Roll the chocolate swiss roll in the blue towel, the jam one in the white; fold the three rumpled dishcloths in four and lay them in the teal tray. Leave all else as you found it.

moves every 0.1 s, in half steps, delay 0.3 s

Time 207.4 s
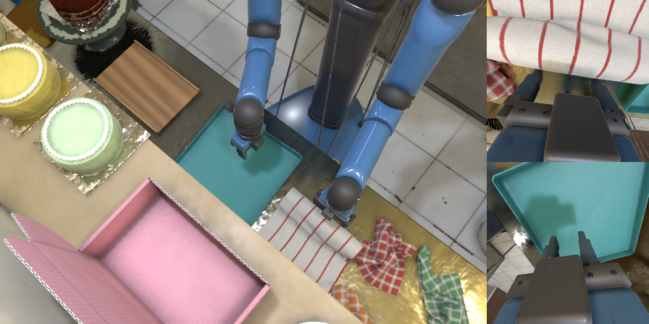C570 R492788360495600495431493428040e506750439 L552805315500600501426500567094e593750383

L494492494
L494492494
L494492494
L494494494
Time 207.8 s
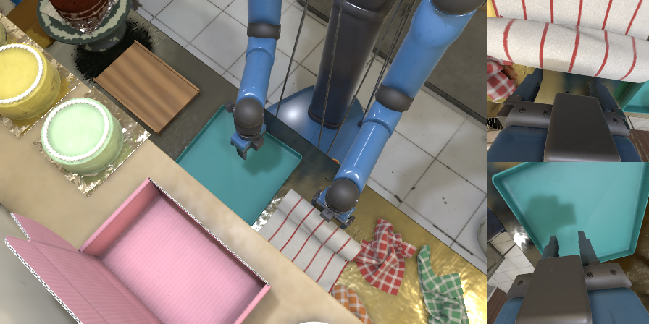C570 R492788360495600495431493428040e506750439 L551803313500600501426500567094e592750382

L494494494
L494494494
L492494492
L492494492
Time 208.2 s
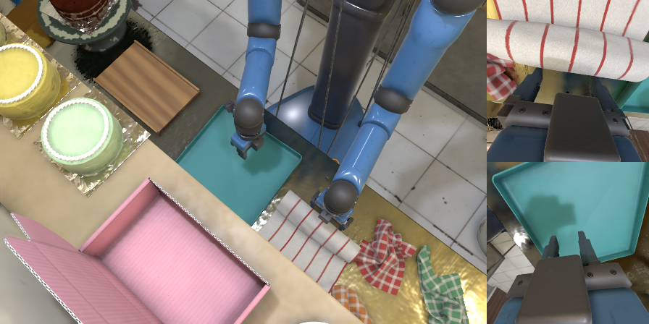C570 R492788360495600495431493428040e506750439 L550802312500600501426500567094e591750380

L494494492
L494494494
L492494494
L492494492
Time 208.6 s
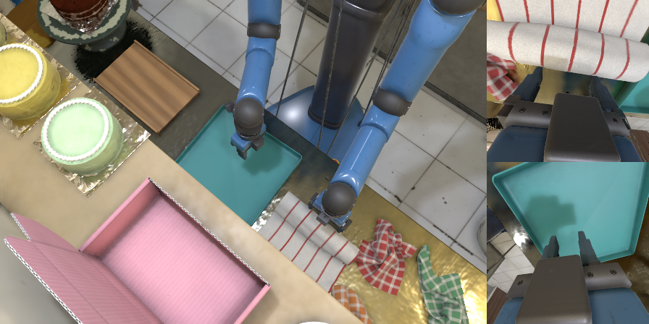C570 R492788360495600495431493428040e506750439 L548800310500600501426500567094e589749378

L492496492
L492496492
L494496492
L494496492
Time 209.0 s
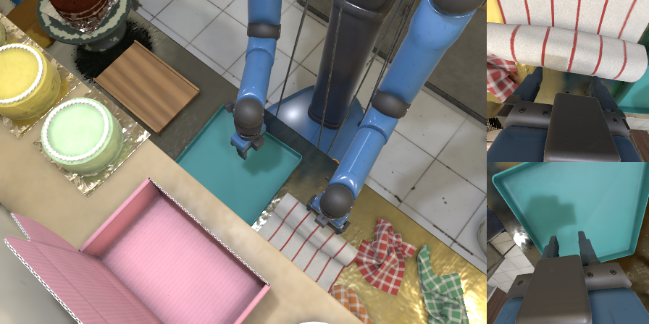C570 R492788360495600495431493428040e506750439 L547799309500600501426500567094e588749376

L492496492
L492496492
L492496492
L492496492
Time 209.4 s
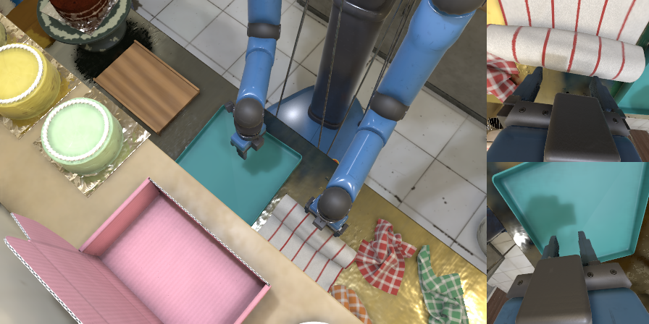C570 R492788360495600495431493428040e506750439 L545798307500600501426500567094e587748374

L492498492
L494498492
L494498492
L492498492
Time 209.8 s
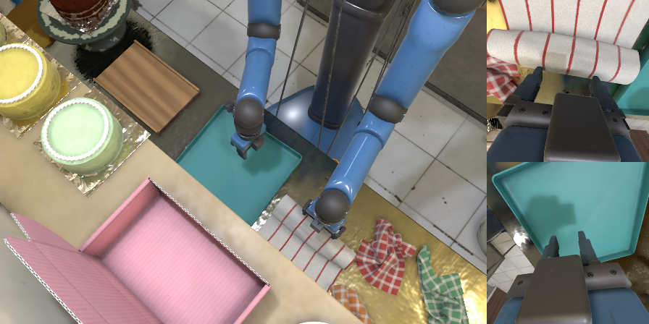C570 R492788360495600495431493428040e506750439 L543798305500600501426500567094e586748372

L492498494
L496498496
hold
hold
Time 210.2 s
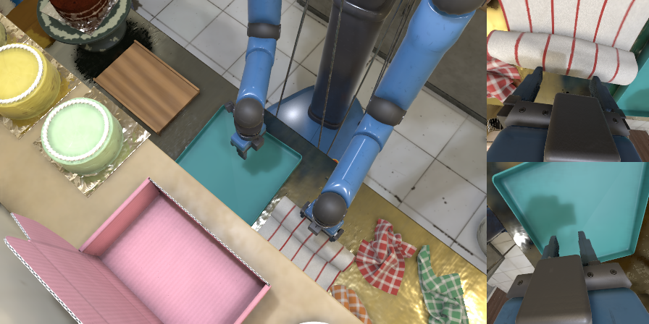C570 R492788360495600495431493428040e506750439 L542797304500600501426500567094e584747371

hold
hold
L504500504
L510498510
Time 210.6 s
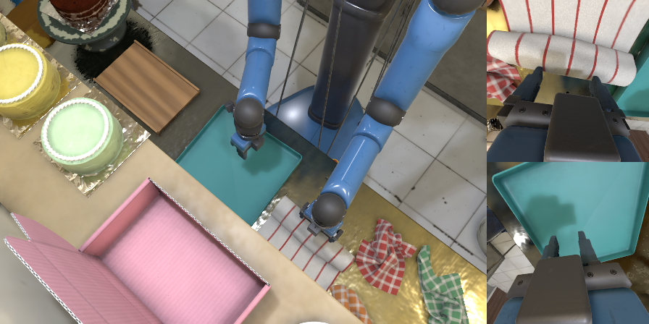C570 R492788360495600495431493428040e506750439 L541797303500600501426500567094e584747370

L514498516
L516498518
L516498518
L516498516
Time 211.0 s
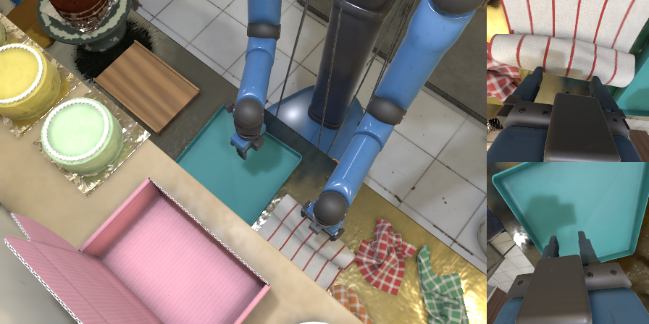C570 R492788360495600495431493428040e506750439 L543797305500600501426500567094e585747371

L512500512
L508500508
hold
hold
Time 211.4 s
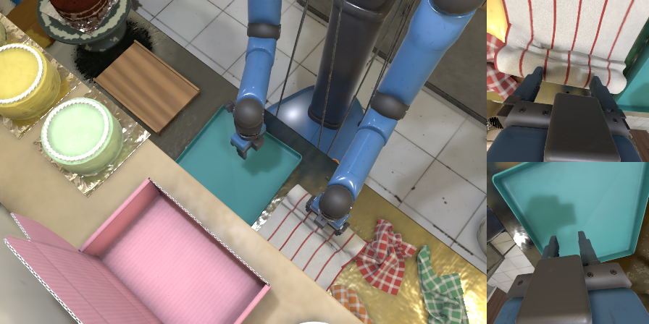C570 R492788360495600495431493428040e506750439 L546797308500600501426500567094e587748375

hold
hold
hold
hold
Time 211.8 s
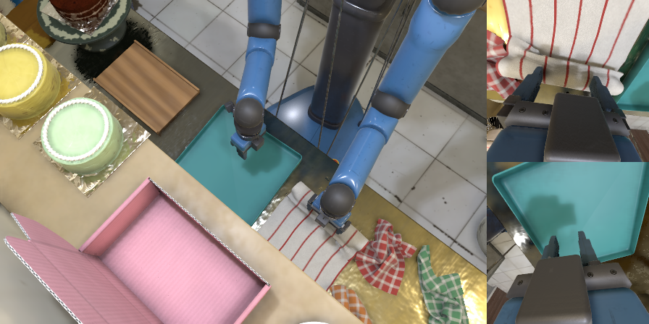C570 R492788360495600495431493428040e506750439 L547797309500600501426500567094e588749376

hold
hold
hold
hold
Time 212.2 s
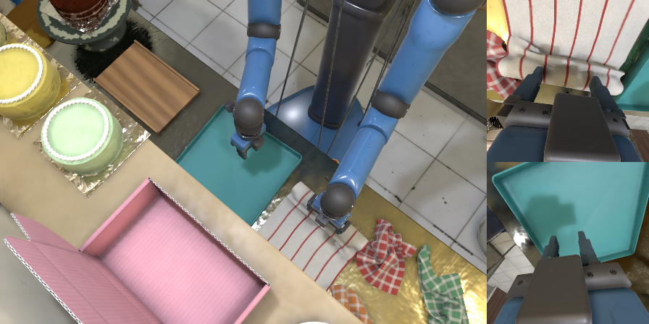C570 R492788360495600495431493428040e506750439 L547797309500600501426500567094e588749376

hold
hold
hold
hold
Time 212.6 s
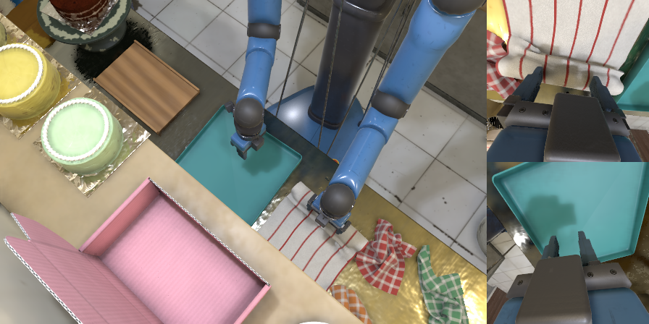C570 R492788360495600495431493428040e506750439 L547797309500600501426500567094e588749376

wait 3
R512500502500508496460 L502494502
R526500502498516494500 L506490502
R538498502498524490500 L508486502
R546498502498528486500 L510484504
R548500502498530486500 L512486504
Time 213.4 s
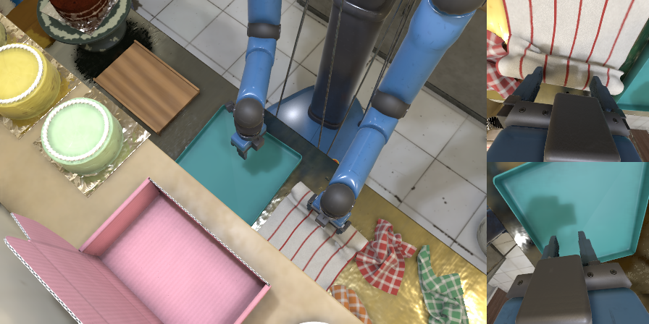C570 R493788360496600495429494430040e506750439 L547796309500600501426500567094e588749376

R548500502496532486500 L512492504
R546498498496532486500 L514496508
R544498496498532484500 L514498510
R544500496498532484500 L516500512
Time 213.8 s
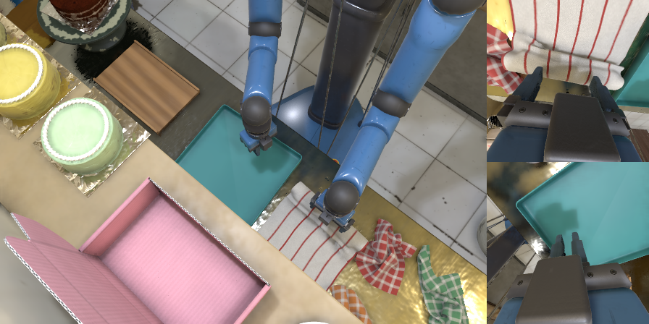C570 R502788360503600494416499446010e507750441 L549793310500600501426500567094e589749377

R542500494496532486500 L518500512
R540498490496532486500 L518500512
R538498488498530486500 L520502514
R536500484498530486500 L520500514
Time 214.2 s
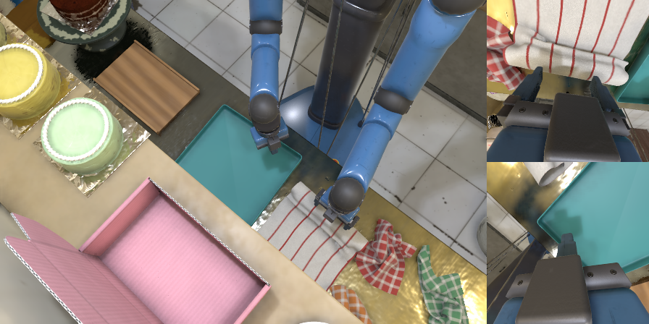C570 R512788359512599489406508468000e507751443 L552793312500600501426500567094e591750379

R532500482498532486500 L518500514
R528498478498532484500 L516502514
R528500476498530484500 L516502514
R528502476502530484500 L514502512
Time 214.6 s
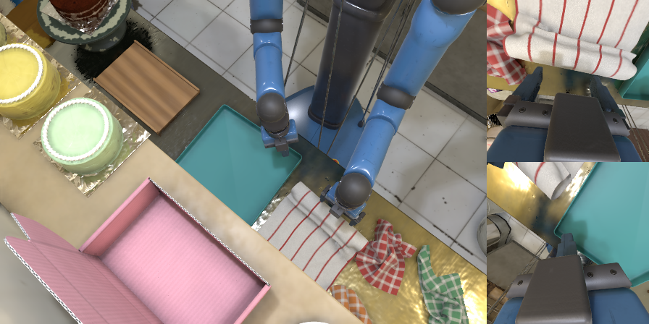C570 R520788357519597483402518491000e508751444 L557793314500600501426500567094e593750383

R528506474504530484500 L510502508
R530508472502530484500 L506502504
R530514472502530484500 L504502502
R528516472502530484500 L502506502
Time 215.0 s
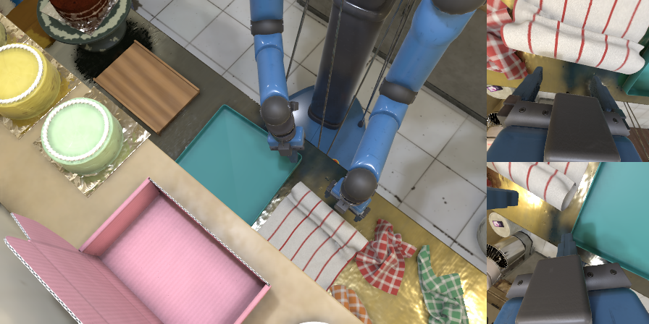C570 R527788351526594478405529514000e508751442 L560793317500600501426500567094e595751387

R528516472504532484500 L500508502
R526520476504532484500 L500512502
R524524478502530484500 L500516500
R522524478502528484500 L500520500
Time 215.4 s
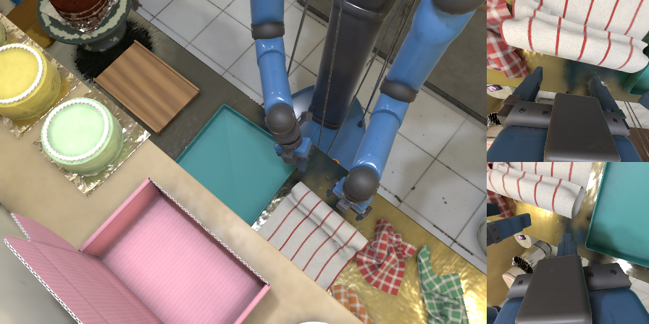C570 R533791345531591473416540536000e508750439 L561794318500600501426500567094e596751388

R520526480502524486500 L500520500
R516532486500516492500 L500520502
R512534490 L500518500
R508530494 L500514500
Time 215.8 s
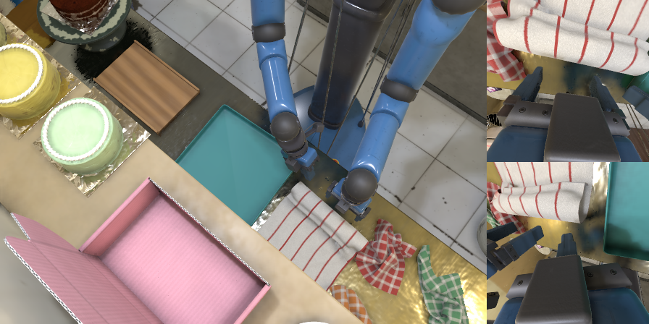C570 R539796340535588468432548555000e509750438 L561798318500600501426500567094e596751388

R504524496 L500510500
R502514498
R500504500
hold
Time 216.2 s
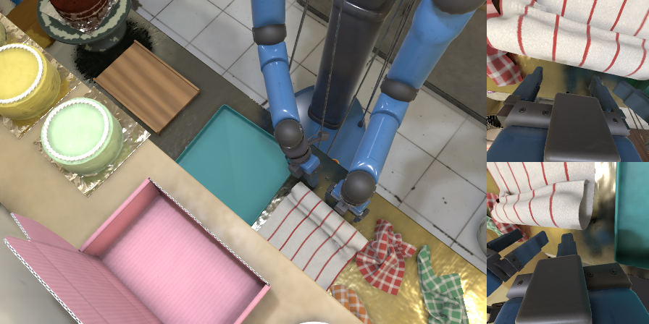C570 R541803337536587465438550560000e509750436 L561802318500600501426500567094e596751389

hold
R500500500 L500502500
R500504500 L500508500
R502506498 L500510500
R502508498 L500510500
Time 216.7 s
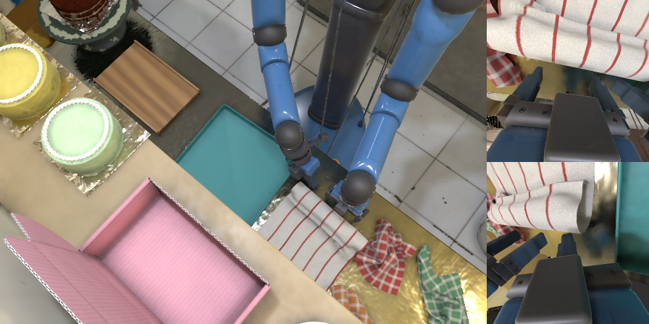C570 R542805337536587465437550560000e510750436 L561803318500600501426500567094e597751389

R502508500 L500512500
R500506500 L500512500
R500506498 L500510502
R502506498 L500510502
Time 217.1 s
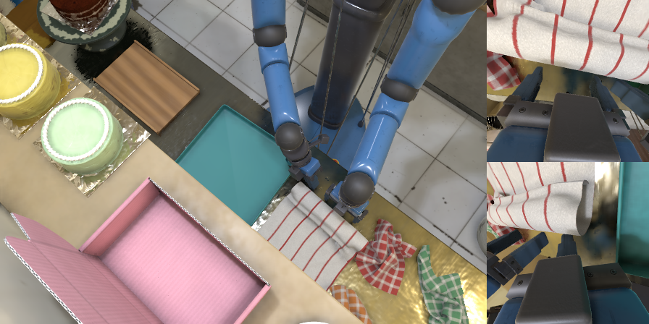C570 R542807336536587465437550560000e510750436 L561805318500600501426500567094e597751389

R502508500 L500510500
R502508500 L500510500
R502506498 L500510500
R502506498 L500512500
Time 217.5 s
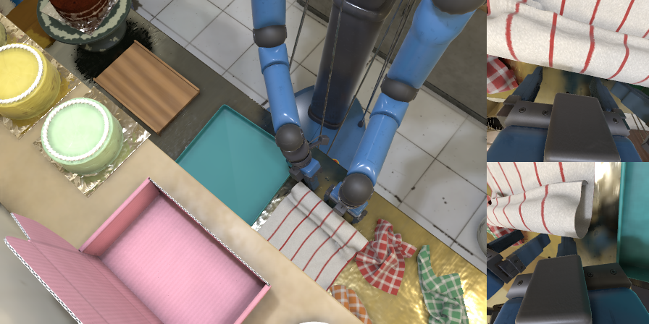C570 R542808336536587465437550560000e510750435 L561808318500600501426500567094e597751389

R500504498 L498510498
R498502496 L496504494
R494500494 L494502492
R494500494 L492502492
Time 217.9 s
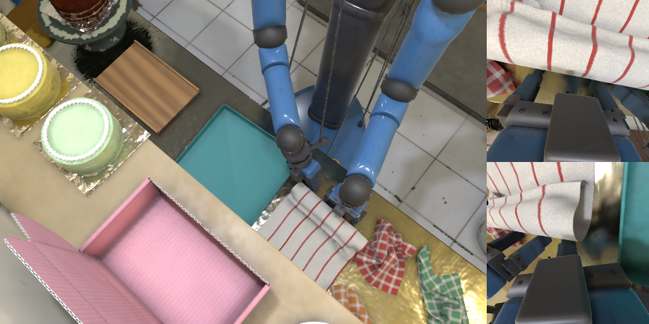C570 R543810336536587465437550560000e510750435 L561810318500600501426500567094e597751389

R494500496 L492500494
R496500496 L494496494
R496498496 L496492494
R494498494 L496490494
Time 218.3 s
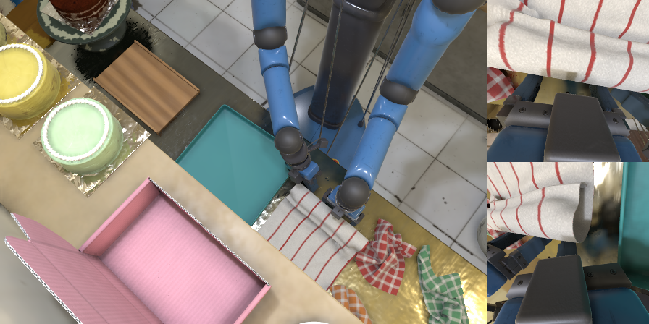C570 R542810335536587465437550560000e510749434 L559811317500600501426500567094e596751388

R494500494 L494490494
R494500494 L494492494
R494500494 L494492494
R494500494 L494492496
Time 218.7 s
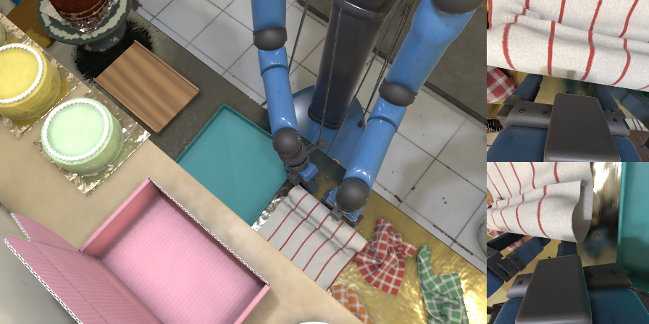C570 R540810333536587465437550560000e510749433 L558809315500600501426500567094e595751386

R494498494 L494492496
R494498494 L496492494
R496500494 L494490494
R496500494 L494490494
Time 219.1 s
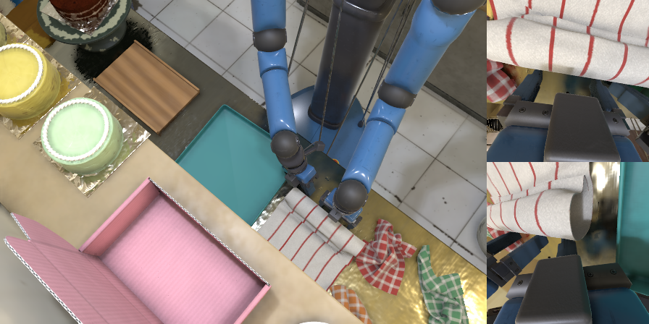C570 R539810332536587465437550560000e510749431 L557807314500600501426500567094e594750385

R494500496 L494492494
R494500496 L494492494
R496500494 L494492494
R496498494 L496492494
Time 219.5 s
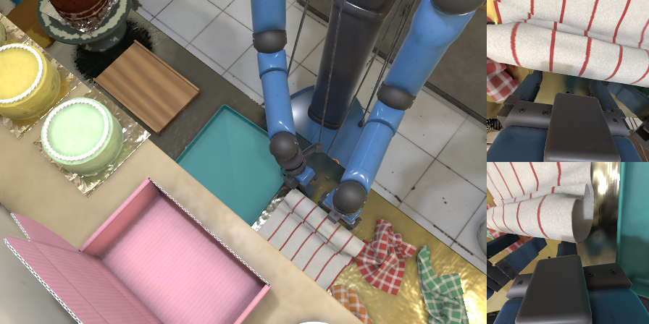C570 R538810331536587465437550560000e509749430 L556806313500600501426500567094e593750383

R494498494 L496492496
R494500496 L494492496
R496500496 L494492494
R496500496 L494492492
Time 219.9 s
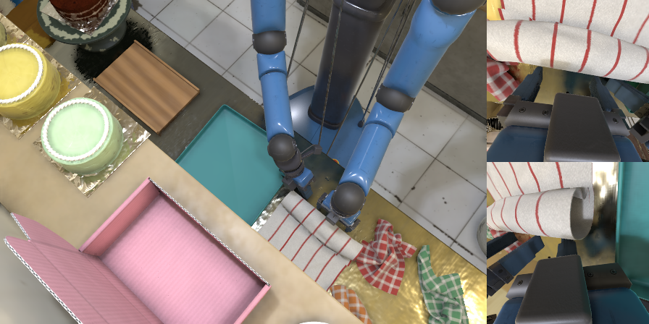C570 R537810330536587465437550560000e509748429 L555804311500600501426500567094e592750381

R496500494 L494492492
R496500494 L494494494
R494498496 L494494494
R494498496 L494492494
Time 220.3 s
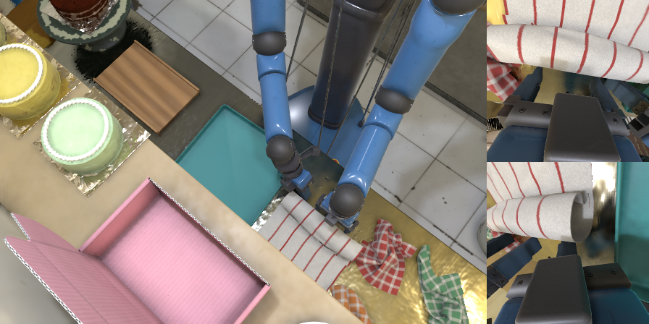C570 R536810329536587465437550560000e509748428 L553802310500600501426500567094e591750380

R496500496 L492494494
R496500496 L492494492
R496500496 L494494492
R496500494 L494494492
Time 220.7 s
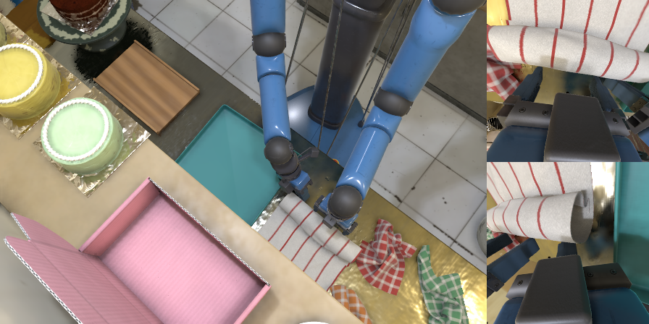C570 R534810327536587465437550560000e509748427 L552801309500600501426500567094e590749378

R496498494 L492494492
R496498496 L492494492
R496500496 L494496494
R496500496 L494496494
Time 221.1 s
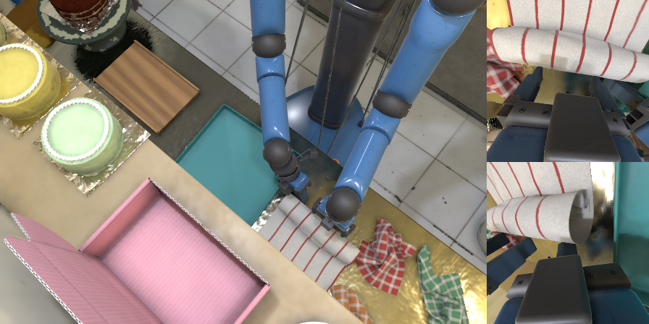C570 R534810326536587465437550560000e509747426 L550800307500600501426500567094e589749376

R496500496 L492496492
R496500496 L492496492
R496500496 L492496492
R496500496 L492496492
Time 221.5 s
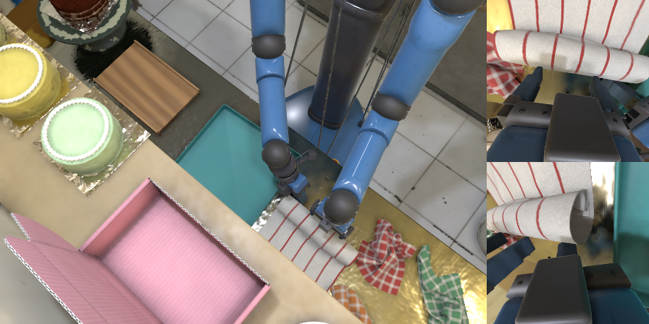C570 R533810325536587465437550560000e509747425 L549799305500600501426500567094e588748374

R496500496 L492496492
R496498496 L492498492
R496498496 L492498492
L494498494
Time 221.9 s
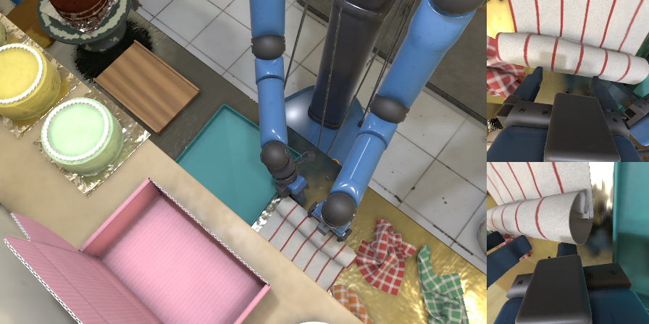C570 R532810324536587465437550560000e508747424 L547798304500600501426500567094e587748372

R498500498
L500500500
hold
hold
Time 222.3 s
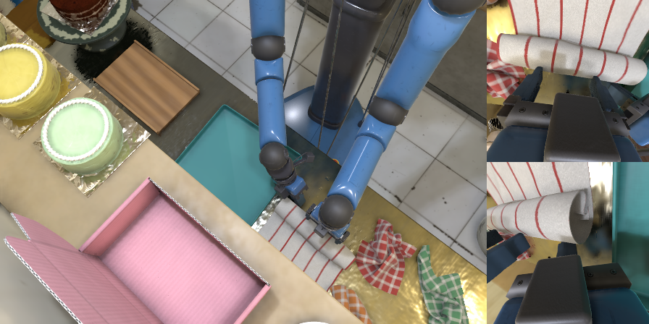C570 R531810324536587465437550560000e508747423 L546797302500600501426500567094e585747371

L500492500
L500484500
L500484500
L502490502
L508496508
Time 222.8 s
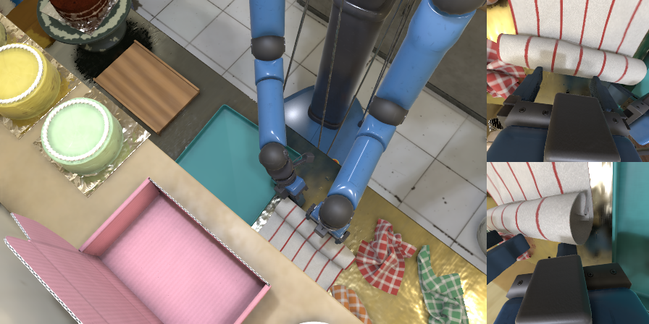C570 R531810324536587465437550560000e508747423 L546797302500600501426500567094e585747370

L516500516
L520500520
L520500522
L518500520
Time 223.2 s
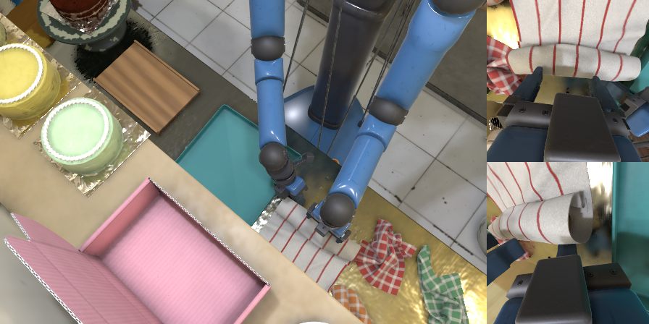C570 R531810324536587465437550560000e508747423 L546795303500600501426500567094e586747371

L512500514
L506502508
L502500502
hold
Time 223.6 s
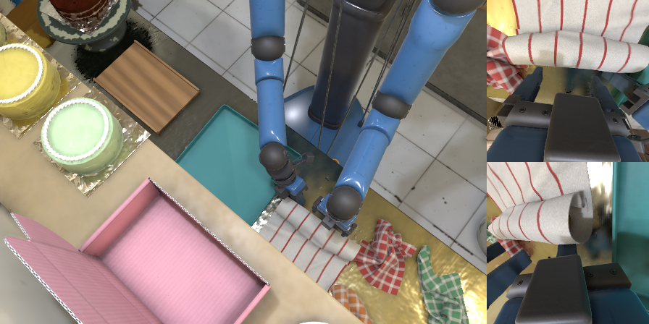C570 R531810324536587465437550560000e508747423 L551795307500600501426500567094e589749376

hold
L502500500502500500486
R500498500500500498500 L506500500
L508500500
R502498500 L510500500
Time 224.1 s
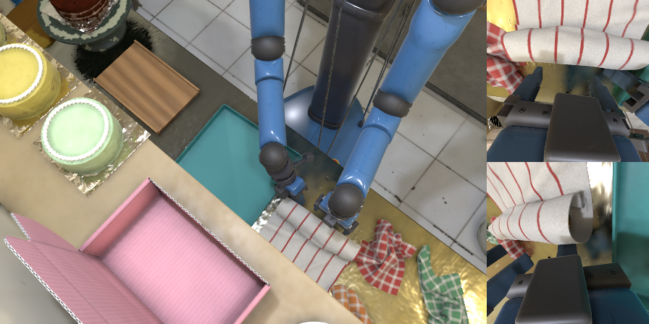C570 R531810324536587465437550560000e508747423 L551795308500600501426500567094e590749377

R502500500498500498500 L512502500
R502500498 L512502502
R502498498 L510502502
R504498498498500498500 L510504500
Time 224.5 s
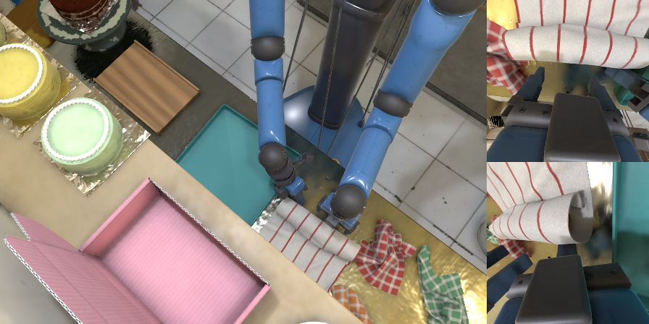C570 R531810324537586465438550560000e508747423 L553795308500600502426499567080e590749377

R504500498 L508508500
R502500496498500498500 L508508500
R504498496498500498500 L508508500
R504500496498500498500 L508508500
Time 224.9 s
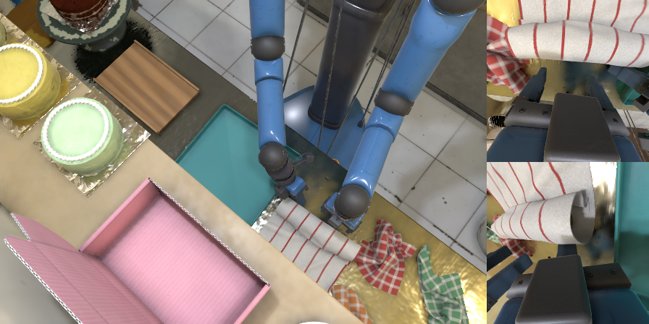C570 R532810323538585464439552559000e508747423 L555796308500600502426499567080e591749378

R504500496498500498500 L506508500
L502508498
R502500498 L500510498
R504500498 L500510500
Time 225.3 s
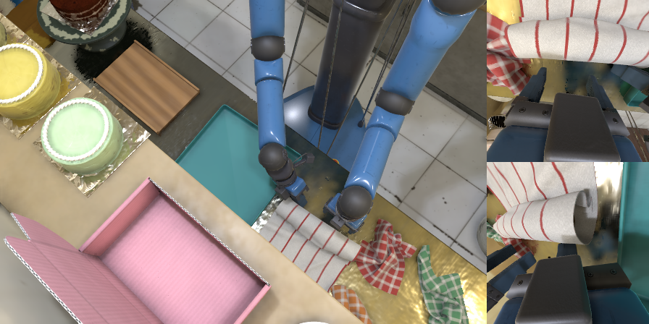C570 R533810322539584463439554558000e508747423 L557798308500600502426499567080e592749378

R504498498498500498500 L500510502
R504498498 L500510500
R502500498 L500510500
R502500498 L500510500
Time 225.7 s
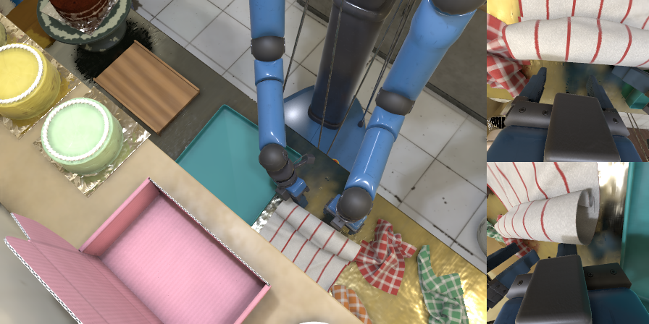C570 R533810322540584463440555558000e508746422 L557800308500600502426499567080e592749379

R502500498 L500512500
R504500498 L500512500
R504500498 L500510500
R502500498498500498500 L500510500
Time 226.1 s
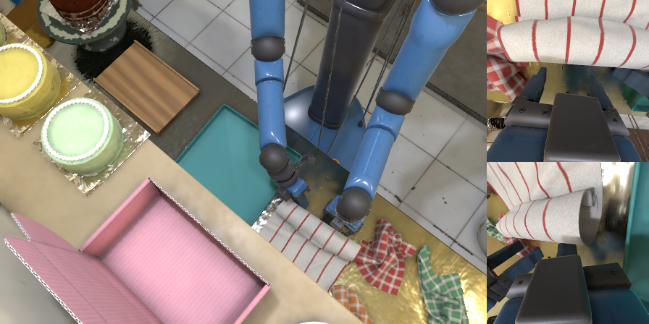C570 R534810321540583462440556558000e508746422 L557802308500600502426499567080e592750379

L500510502
R502500498 L500510502
L500510500
L500512500
